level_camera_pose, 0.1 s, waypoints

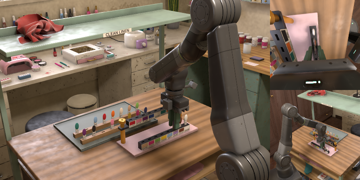R 133 643 1163, 0 100 0, 58 0 -82, 19. Base. Camera 706, -1 39 92, 100 3 0
R533661541500600500558500418019 B500500500

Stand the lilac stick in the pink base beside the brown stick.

R533661541500600501559501419019 B500501500
